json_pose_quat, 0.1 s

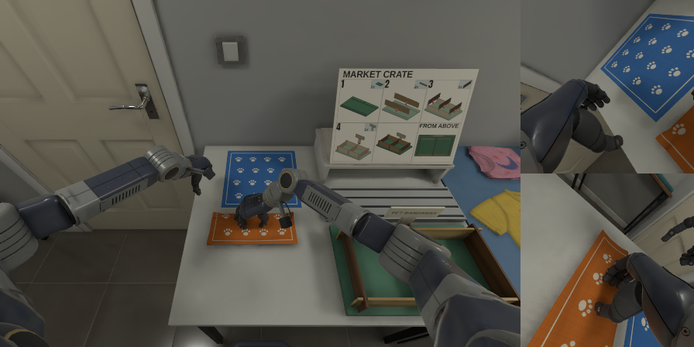R 494 25 15, 0 0 -100, -1 100 0, 38, tips 15 20 124, 21 73 126, 4 73 125, -13 74 122, -28 76 109. L 604 187 96, 0 0 -100, -97 26 0, 62, tips 15 -8 124, 21 -86 126, 4 -85 126, -13 -86 121, -27 -88 109. Base. Head 0 50. Camera 110 1 728, 64 0 -76, 0 -100 0
{"right": {"position": [0.494, 0.025, 0.015], "rotation": [0.001, 0.007, -1.000, -0.002], "gripper": 0.038, "thumb": [0.015, 0.020, 0.124], "index": [0.021, 0.073, 0.126], "middle": [0.004, 0.073, 0.125], "ring": [-0.013, 0.074, 0.122], "little": [-0.028, 0.076, 0.109]}, "left": {"position": [0.604, 0.187, 0.096], "rotation": [0.001, 0.610, -0.792, 0.000], "gripper": 0.062, "thumb": [0.015, -0.008, 0.124], "index": [0.021, -0.086, 0.126], "middle": [0.004, -0.085, 0.126], "ring": [-0.013, -0.086, 0.121], "little": [-0.027, -0.088, 0.109]}, "base": [0.000, 0.000, 0.000], "head": [0.001, 0.869]}

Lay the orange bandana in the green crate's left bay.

{"right": {"position": [0.494, 0.024, 0.011], "rotation": [0.002, 0.007, -1.000, -0.001], "gripper": 0.033, "thumb": [0.015, 0.024, 0.124], "index": [0.021, 0.068, 0.126], "middle": [0.004, 0.069, 0.125], "ring": [-0.013, 0.070, 0.122], "little": [-0.028, 0.071, 0.109]}, "left": {"position": [0.605, 0.187, 0.095], "gripper": 0.063}}
